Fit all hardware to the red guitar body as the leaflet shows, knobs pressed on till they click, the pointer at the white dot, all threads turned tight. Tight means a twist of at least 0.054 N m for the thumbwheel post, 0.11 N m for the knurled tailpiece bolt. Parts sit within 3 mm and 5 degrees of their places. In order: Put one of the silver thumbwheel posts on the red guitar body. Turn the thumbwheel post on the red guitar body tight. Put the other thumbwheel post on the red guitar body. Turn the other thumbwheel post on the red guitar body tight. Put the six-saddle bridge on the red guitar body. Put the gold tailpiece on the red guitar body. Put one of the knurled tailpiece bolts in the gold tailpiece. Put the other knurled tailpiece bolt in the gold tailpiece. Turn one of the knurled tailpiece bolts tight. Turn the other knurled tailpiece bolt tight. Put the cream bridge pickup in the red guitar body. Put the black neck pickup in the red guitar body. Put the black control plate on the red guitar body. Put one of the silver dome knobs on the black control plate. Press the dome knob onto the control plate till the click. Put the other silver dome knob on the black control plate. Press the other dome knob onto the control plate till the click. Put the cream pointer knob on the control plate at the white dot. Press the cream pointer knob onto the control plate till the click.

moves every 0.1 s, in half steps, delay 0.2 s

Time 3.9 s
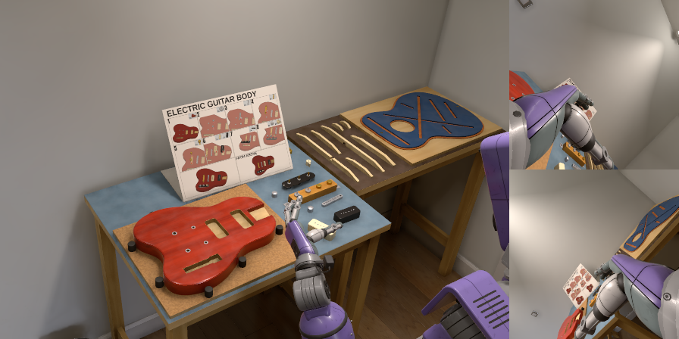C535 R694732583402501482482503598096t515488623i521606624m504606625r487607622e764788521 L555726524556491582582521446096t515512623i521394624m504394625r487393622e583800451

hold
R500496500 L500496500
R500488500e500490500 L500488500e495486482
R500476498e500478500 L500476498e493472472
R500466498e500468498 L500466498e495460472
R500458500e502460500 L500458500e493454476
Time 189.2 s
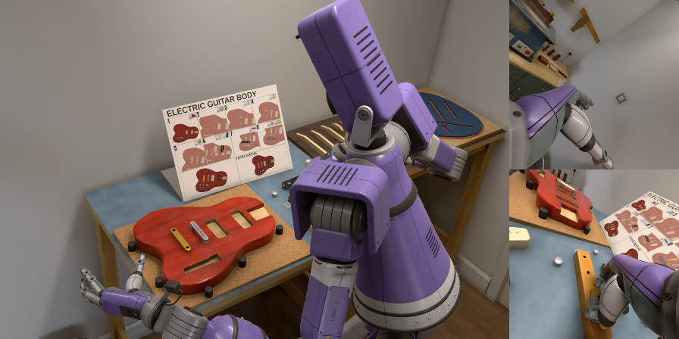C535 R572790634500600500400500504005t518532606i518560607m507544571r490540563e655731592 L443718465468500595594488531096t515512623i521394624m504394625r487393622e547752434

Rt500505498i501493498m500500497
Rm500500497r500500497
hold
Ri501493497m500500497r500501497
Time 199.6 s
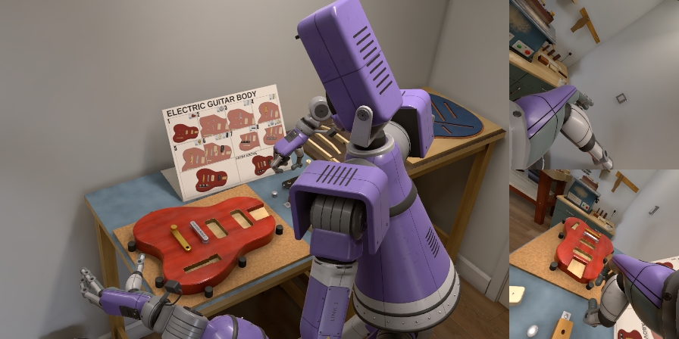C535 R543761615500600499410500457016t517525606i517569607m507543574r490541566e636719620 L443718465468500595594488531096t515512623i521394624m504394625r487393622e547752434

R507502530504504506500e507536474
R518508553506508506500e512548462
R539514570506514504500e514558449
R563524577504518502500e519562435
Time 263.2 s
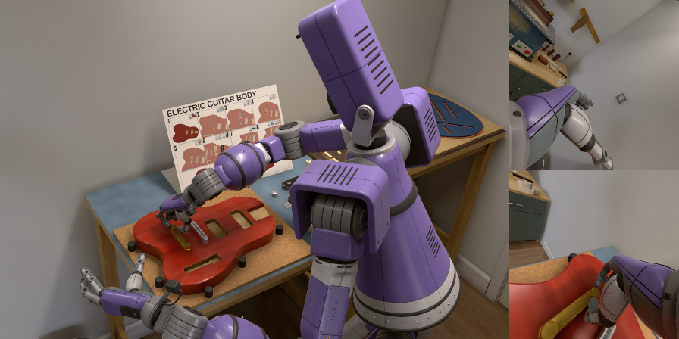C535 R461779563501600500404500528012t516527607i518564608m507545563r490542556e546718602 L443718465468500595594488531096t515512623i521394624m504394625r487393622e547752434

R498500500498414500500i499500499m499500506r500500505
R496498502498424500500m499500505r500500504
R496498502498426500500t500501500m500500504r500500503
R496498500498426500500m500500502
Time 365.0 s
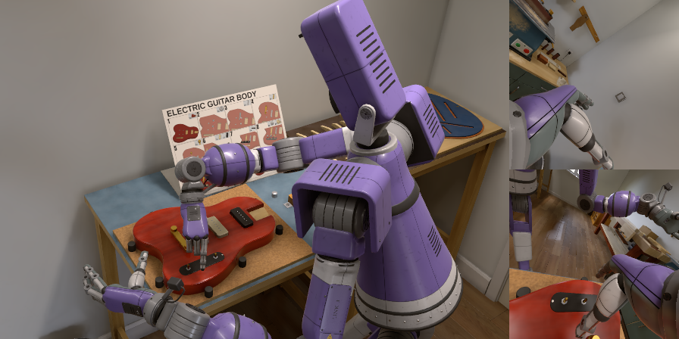C535 R484768533504600495511494401057t515497625i515594625m506544574r490540566e542725588 L444718467469499595594488531096t515512623i521394624m504394625r487393622e548752435

R550464586500528510500t500512500i500487500
R552474590502530510500t500515500i500487500
R552482592504532510500t500512500i500488500e596502586
R550490588504530510500t500510500i500495500
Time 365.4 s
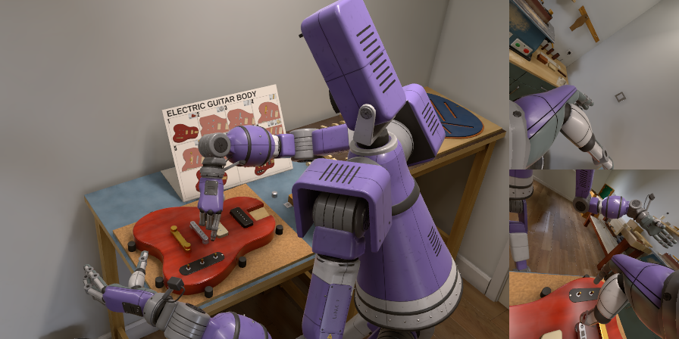C535 R494759551495600496492495400033t515513625i515578625m506544574r490540566e559729607 L444718467469500595594488531096t515512623i521394624m504394625r487393622e548752435

R545496578502526510500t500507500i500496500
R537498564502522508500t500502500i500497500
R520498537502512504500t500499500i499500500
R505500512t501507499i501492499m500500499r500500499
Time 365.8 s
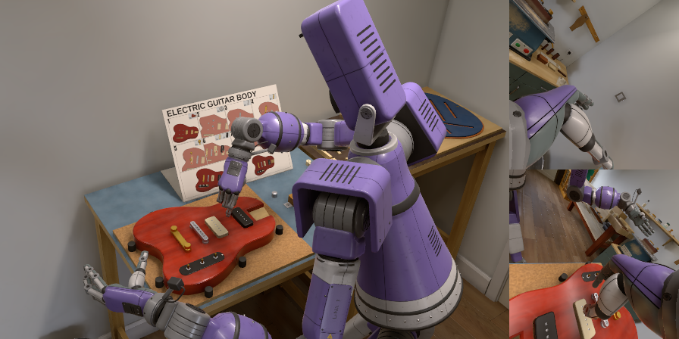C535 R504757569486599500471496405020t515522625i515571625m506544574r490540566e579728620 L444718467469500595594488531096t515512623i521394624m504394625r487393622e548752435

Rt500502500i500499500m500500501r500500501
Rt500507499i500494499m500500499r500500499
Rt499498500i499502500m500500501r500500501
R500500500500502500500
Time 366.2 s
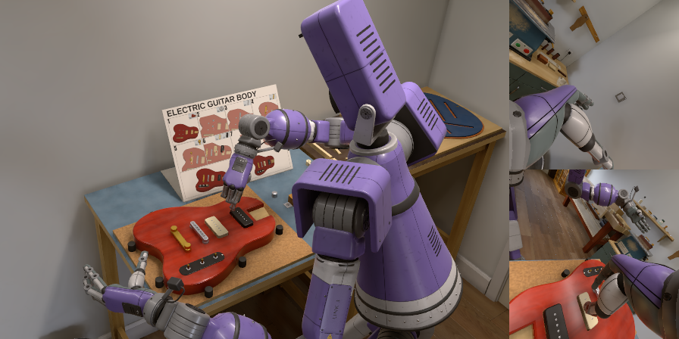C535 R504757570486599500470496405015t515526624i516568625m506544574r490540566e580728621 L444718467469500595594488531096t515512623i521394624m504394625r487393622e548752435

R498502504498504502500i500502501
R498502510496506506500e516520493
R497504518494510510500e527532487
R499508524493514512500e537536484
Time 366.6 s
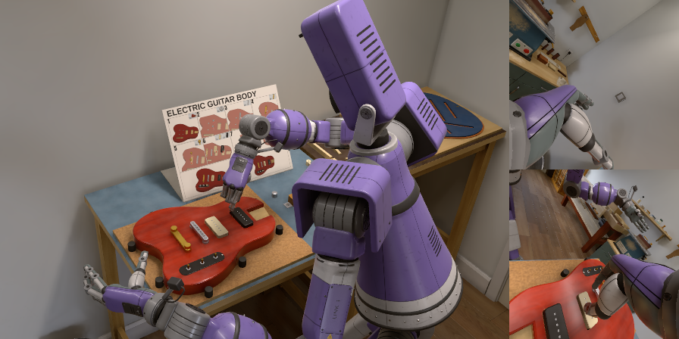C535 R504757571484599499468494406018t515524624i515570625m506544574r490540566e582729620 L444718467469500595594488531096t515512623i521394624m504394625r487393622e548752435

R500510536495518512500e545538480
R506516550495522514500e555542476
R513522563497526514500e565542473
R525528577501530512500e573540469
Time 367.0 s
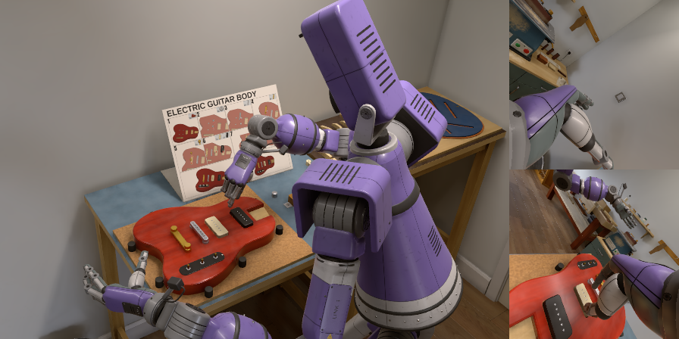C535 R503760578475597498457486411018t515524624i515570626m506544574r490540566e592738616 L444718467469500595594488531096t515512623i521394624m504394625r487393622e548752435

R534530588506532508500e577534467
R546536596510534506500e579528467
R558536599512534505500e582520465
R570536599514534501500e579512467
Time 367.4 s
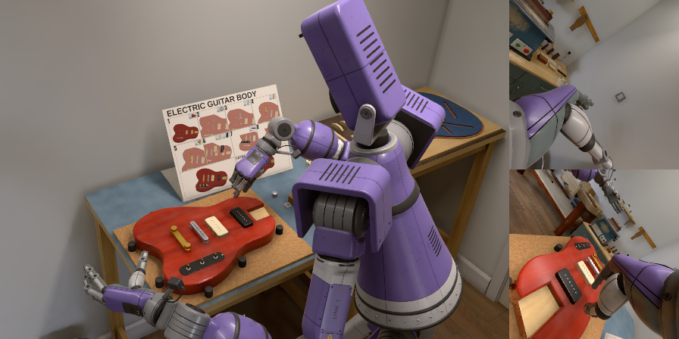C535 R511766597468594507438485423018t515524624i515570626m506544574r490540566e608745609 L444718467469500595594488531096t515512623i521394624m504394625r487393622e548752435

R574532593516530497500e573506471
R575528583518526495500e563502475
R567520569516522495500e553498478
R554514552512516495500e541494484
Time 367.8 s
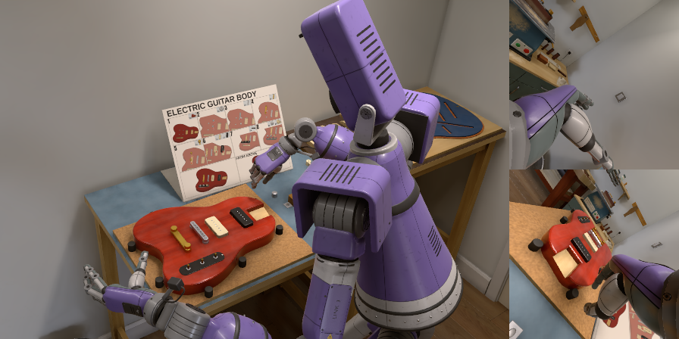C535 R527773618472593525422493438018t515524624i515570626m506544574r490540566e625747602 L444718467469500595594488531096t515512623i521394624m504394625r487393622e548752435

R539510536510512494500e526494489
R521504519e512498495
hold
hold
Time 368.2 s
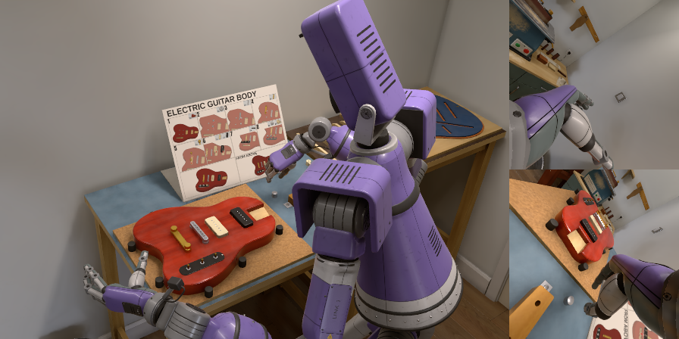C535 R536775627478592533416500445018t515524624i515570626m506544574r490540566e631746599 L444718467469500595594488531096t515512623i521394624m504394625r487393622e548752435

hold
hold
R500514500
R500526500
R500530498
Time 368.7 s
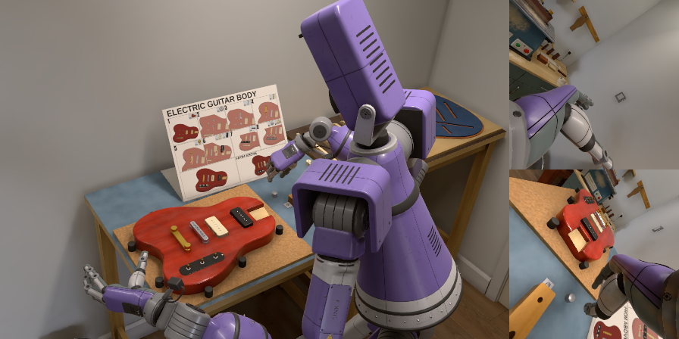C535 R536775627478592533417500445018t515524624i515570626m506544574r490540566e631747599 L444718467469500595594488531096t515512623i521394624m504394625r487393622e548752435

R500524498
R500516500
hold
hold
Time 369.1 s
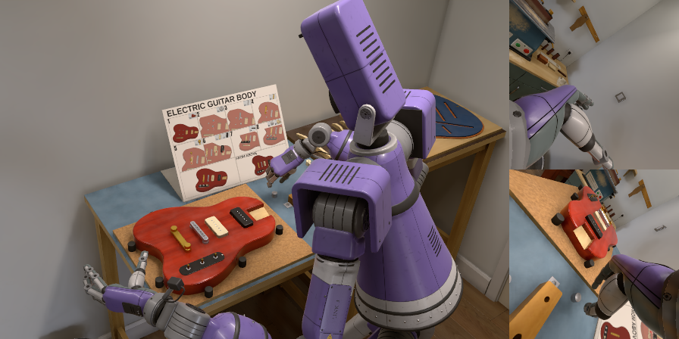C535 R536781627478592533416500445018t515524624i515570626m506544574r490540566e631747597 L444718467469500595594488531096t515512623i521394624m504394625r487393622e548752435

hold
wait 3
R498522498500502498500
R498544498
R498546500
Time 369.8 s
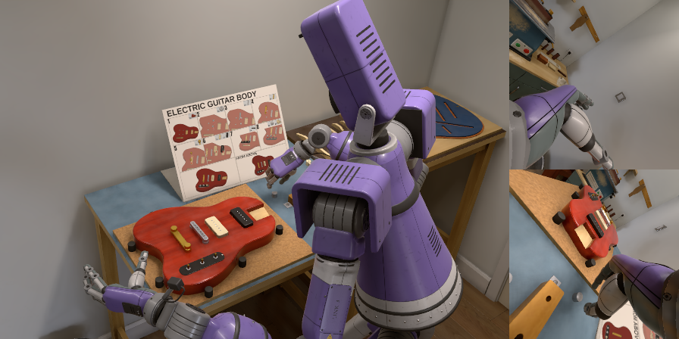C535 R536783627479592533416500445018t515524624i515570626m506544574r490540566e631748597 L444718467469500595594488531096t515512623i521394624m504394625r487393622e548752435

R500536500
R500520500
hold
hold
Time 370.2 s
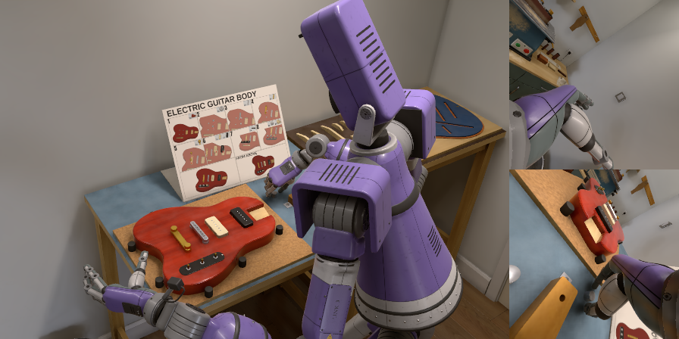C535 R536791627479592533416501446018t515524624i515570626m506544574r490540566e631749595 L444718467469500595594488531096t515512623i521394624m504394625r487393622e548752435

R500500500
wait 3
Rt500505500i499495500
hold
Ri500494500
Rt500504500i501494500
Rt500503500i501494500
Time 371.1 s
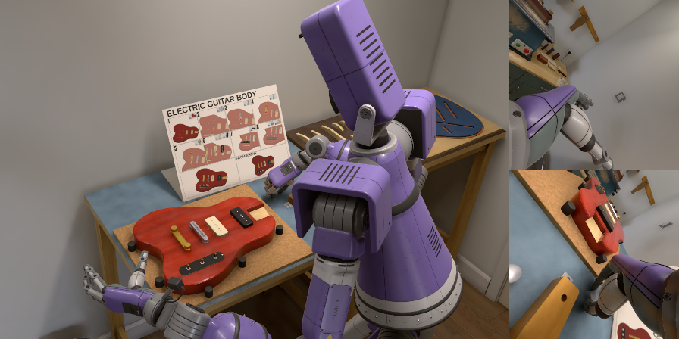C535 R536791627479592533416501446011t515528624i515565626m506544574r490540566e631749595 L444718467469500595594488531096t515512623i521394624m504394625r487393622e548752435

Rt500503500i501494500
Rt500504500i500497499
Rt500504499i500494498m500500499r500500499
Rt501509497i501490496m500500497r500500497
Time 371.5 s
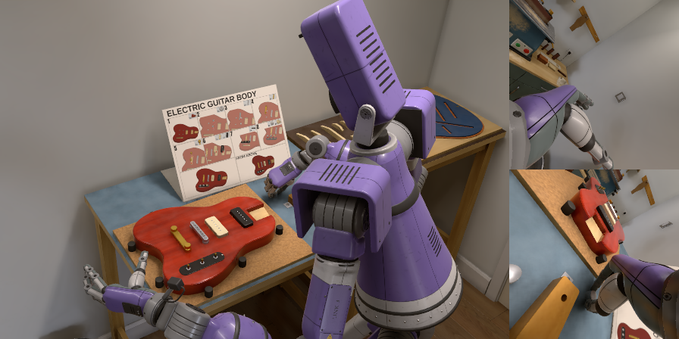C535 R536791627479592533416501446007t515530624i516560626m506544574r490540566e631749595 L444718467469500595594488531096t515512623i521394624m504394625r487393622e548752435

Rt502514496i503485495
Ri502486495m500500497r500500497
Rt501514496m500500497r500500497
Rm500500497r500500497
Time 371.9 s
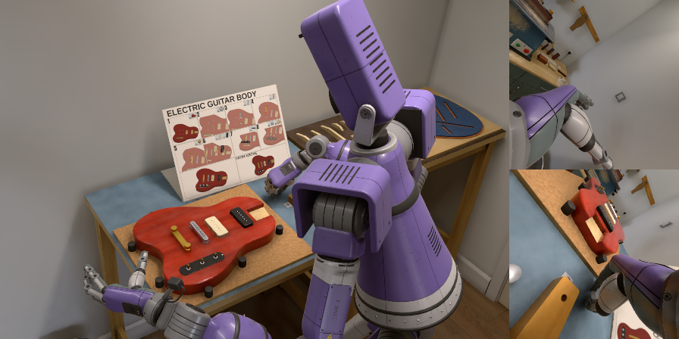C535 R536791627479592533416501446005t515531624i516559625m506544572r490540563e631749595 L444718467469500595594488531096t515512623i521394624m504394625r487393622e548752435

Rm500500497r500500497
hold
R500486500m500500497r500501497
R500462500
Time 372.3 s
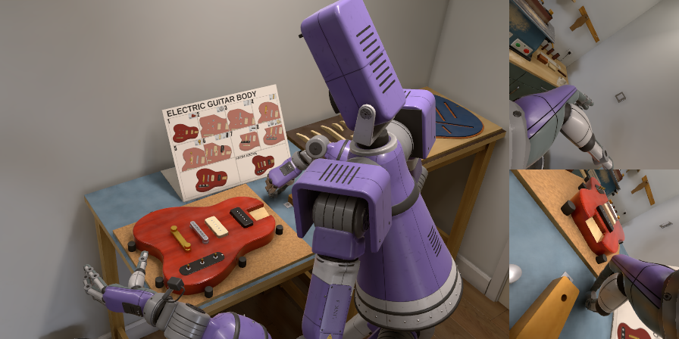C535 R536791627479592533416501446005t515531624i516559625m506544568r490540560e631749595 L444718467469500595594488531096t515512623i521394624m504394625r487393622e548752435

R492442490e498496508
R481430469t502514496m500500497r500501498e486502505
R468436447
R457450428500500500500
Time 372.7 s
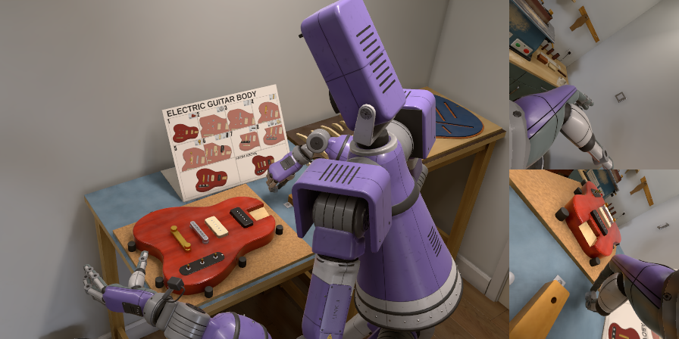C535 R535782625479592534416500446005t515531624i516559625m506544566r490541558e630749597 L444718467469499595594488531096t515512623i521394624m504394625r487393622e548752435

R449464418m500501498r500501499
R448472414e443526482
R448476412e435530473
R448480412e433526471
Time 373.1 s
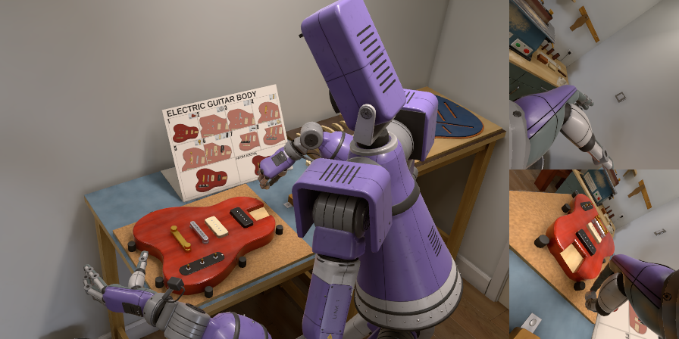C535 R525772609479592534416501446005t515531624i516559625m506545563r490543556e619753595 L444718467469500595594488531096t515512623i521394624m504394625r487393622e548752435

R446482410e427524467
R446482412e428520461
R448486412e430516457
R446488408e430512453
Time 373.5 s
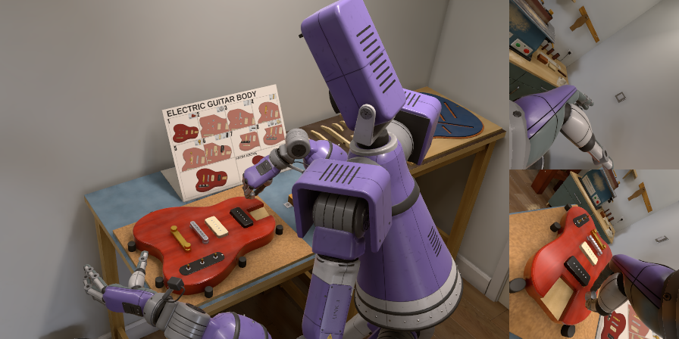C535 R513767590479592534416501446006t515531624i516559625m506545562r490543556e604758588 L444718467469500595594488531096t515512623i521394624m504394625r487393622e548752435

R446490410e433504467
R446490412e432490495
R448492412e429480513
R448494410e425476515
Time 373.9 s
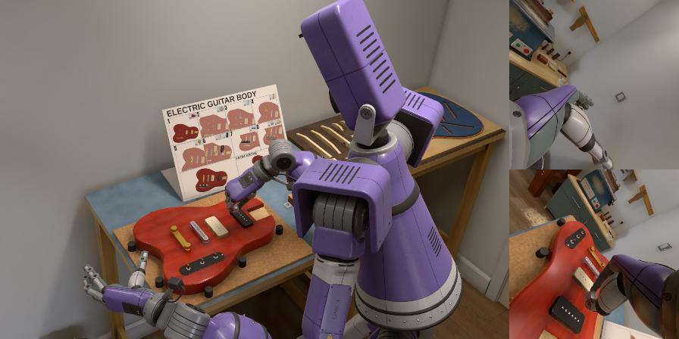C535 R499764567479592534416501446006t515531624i516559625m506545562r490543556e588758582 L444718467469500595594488531096t515512623i521394624m504394625r487393622e548752435

R448498412e422470509
R446498410e422472489
R446500412498498502500
R446502408
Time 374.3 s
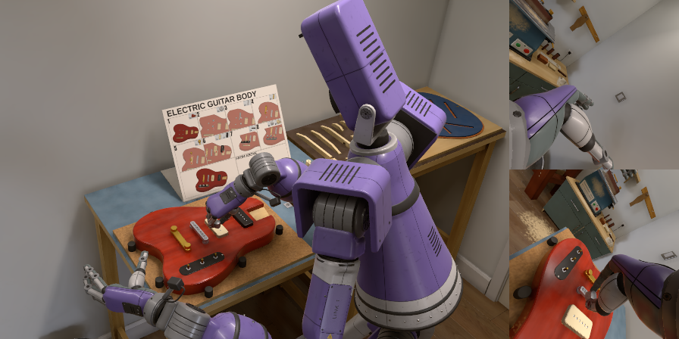C535 R488764548479592534416501446006t515531624i516559625m506545562r490543556e571753582 L444718467469500595594488531096t515512623i521394624m504394625r487393622e548752435

R450508416e446480448
R455514426e447472470
R470524449e462474492
R487538477e483484513
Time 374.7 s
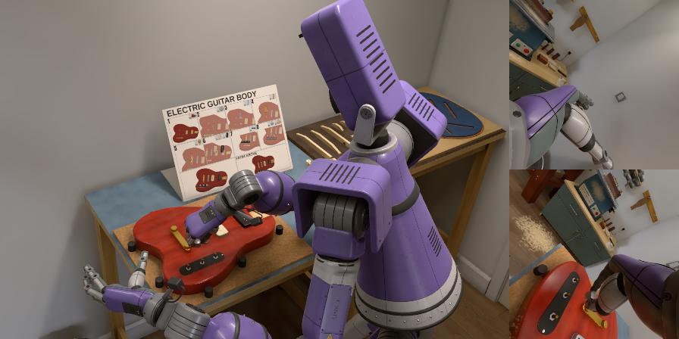C535 R476765529479592534416501446006t515531624i516559625m506545562r490543556e558748572 L444718467469500595594488531096t515512623i521394624m504394625r487393622e548752435

R498534496e497494518
R500518502
hold
hold
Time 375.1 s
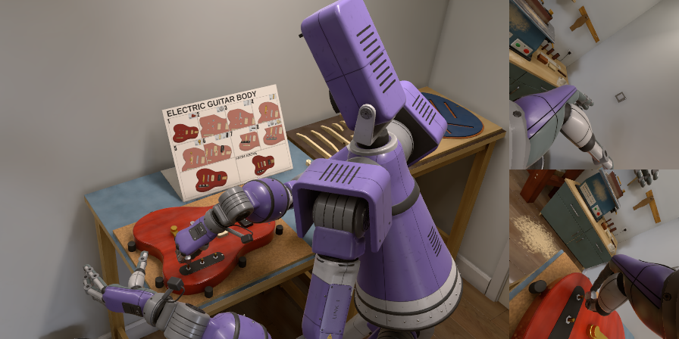C535 R474771526478592534416500445006t515531624i516559625m506545562r490543556e556746574 L444718467469500595594488531096t515512623i521394624m504394625r487393622e548752435

hold
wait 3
R502502500500500498500
R502506500496500496500
R500506500
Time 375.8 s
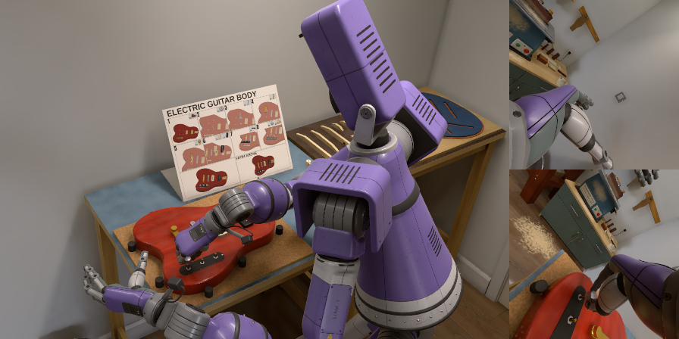C535 R474772526479592533416500445006t515531624i516559625m506545562r490543556e556746574 L444718467469500595594488531096t515512623i521394624m504394625r487393622e548752435

R500506500498500498500
R500506500
R500506500t502514495i502488496
hold
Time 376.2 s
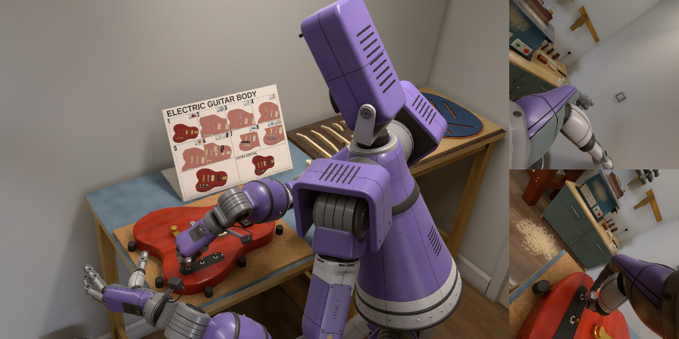C535 R475773526480593531416501445006t515531624i516559625m506545562r490543556e556746574 L444718467469500595594488531096t515512623i521394624m504394625r487393622e548752435

R500504500
R500508500
R500510500
R500510500
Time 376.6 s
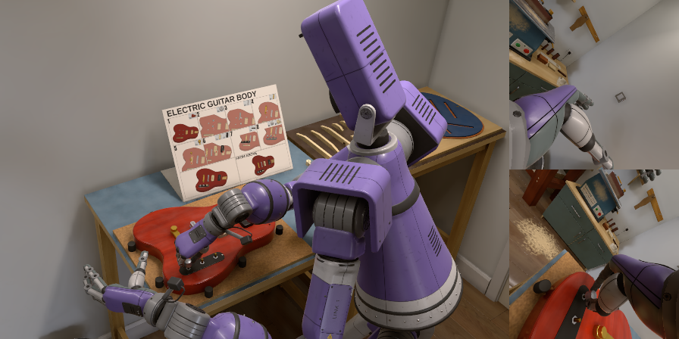C535 R475774526480593531416501445005t515532623i516559625m506545562r490543556e557746574 L444718467469500595594488531096t515512623i521394624m504394625r487393622e548752435

R500510500
R500508500
hold
R500500500
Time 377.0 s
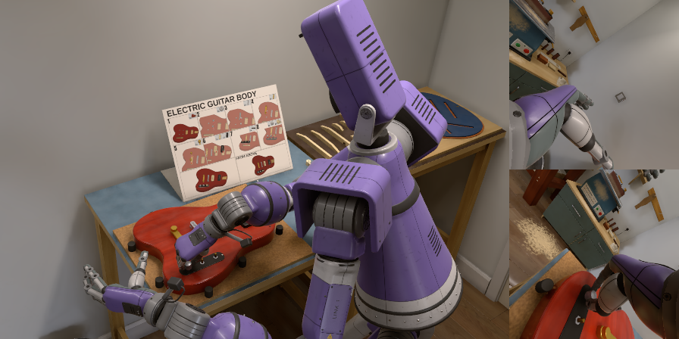C535 R475776526480593531416501445005t515532623i516559625m506545562r490543556e557747574 L444718467469500595594488531096t515512623i521394624m504394625r487393622e548752435

hold
hold
hold
hold
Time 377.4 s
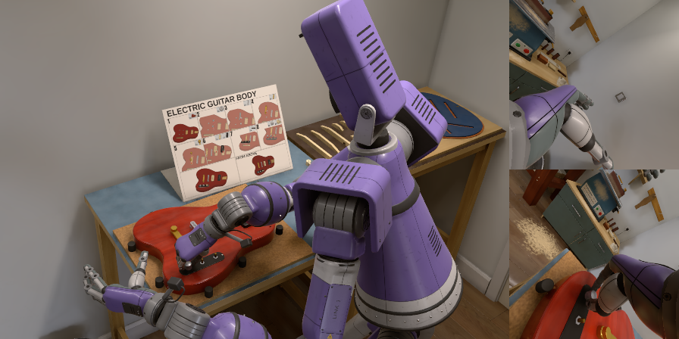C535 R475776526480593531416501445005t515532623i516559625m506545562r490543556e557747574 L444718467469500595594488531096t515512623i521394624m504394625r487393622e548752435

hold
R500500502t501507498i501492498
Rt500501500i500499500
Rt500499500i500501500
Rt500498500i500501500
Rt500498500i500502500
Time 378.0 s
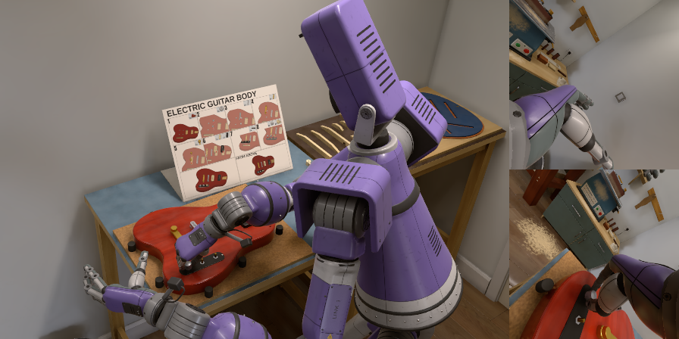C535 R475776526480593531416501445007t515531624i515561626m506545562r490543556e557747574 L444718467469500595594488531096t515512623i521394624m504394625r487393622e548752435

Rt500498500i500502500
Rt500495500i499507499m500500502r500499503
Rt500495500m500499507r500498506
Rm500499505r500498508
